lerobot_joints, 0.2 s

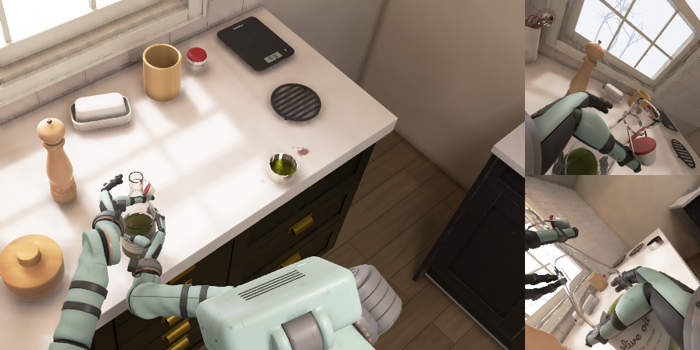R joints 29 6 -45 65 83 99 -18, 564 -146 111, 100 0 3, 0 -100 -3, 78, tips 11 -9 103, 18 82 105, 3 80 106. L joints 50 5 -40 69 -163 36 -88, 578 -153 211, 11 -96 -27, -96 -17 21, 81, tips 13 10 103, 18 -89 104, 3 -90 105. Torso joints 402. Camera -145 293 1376, 39 -48 -79, -66 -74 12
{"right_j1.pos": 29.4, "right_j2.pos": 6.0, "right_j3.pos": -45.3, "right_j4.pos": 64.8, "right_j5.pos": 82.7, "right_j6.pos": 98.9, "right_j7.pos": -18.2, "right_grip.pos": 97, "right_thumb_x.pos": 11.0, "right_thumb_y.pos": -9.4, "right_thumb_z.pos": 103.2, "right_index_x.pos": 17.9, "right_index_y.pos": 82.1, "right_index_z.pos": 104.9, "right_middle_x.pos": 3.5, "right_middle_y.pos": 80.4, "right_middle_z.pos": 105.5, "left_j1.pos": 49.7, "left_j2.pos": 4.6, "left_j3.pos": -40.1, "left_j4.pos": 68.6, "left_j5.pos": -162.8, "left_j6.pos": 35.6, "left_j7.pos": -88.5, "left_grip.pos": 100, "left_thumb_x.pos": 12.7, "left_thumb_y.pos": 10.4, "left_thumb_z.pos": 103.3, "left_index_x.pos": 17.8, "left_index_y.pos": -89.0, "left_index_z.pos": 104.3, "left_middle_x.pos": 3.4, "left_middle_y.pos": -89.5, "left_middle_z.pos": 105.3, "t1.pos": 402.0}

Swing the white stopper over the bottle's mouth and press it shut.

{"right_j1.pos": 29.4, "right_j2.pos": 6.0, "right_j3.pos": -45.3, "right_j4.pos": 64.9, "right_j5.pos": 82.7, "right_j6.pos": 98.9, "right_j7.pos": -18.3, "right_grip.pos": 78, "right_thumb_x.pos": 14.1, "right_thumb_y.pos": 26.6, "right_thumb_z.pos": 106.4, "right_index_x.pos": 17.4, "right_index_y.pos": 58.6, "right_index_z.pos": 105.8, "right_middle_x.pos": 3.8, "right_middle_y.pos": 59.9, "right_middle_z.pos": 102.8, "left_j1.pos": 52.0, "left_j2.pos": 5.5, "left_j3.pos": -42.1, "left_j4.pos": 69.3, "left_j5.pos": -163.8, "left_j6.pos": 38.5, "left_j7.pos": -84.4, "left_grip.pos": 100, "left_thumb_x.pos": 12.7, "left_thumb_y.pos": 10.2, "left_thumb_z.pos": 103.3, "left_index_x.pos": 17.8, "left_index_y.pos": -89.0, "left_index_z.pos": 104.3, "left_middle_x.pos": 3.4, "left_middle_y.pos": -89.4, "left_middle_z.pos": 105.3, "t1.pos": 402.1}
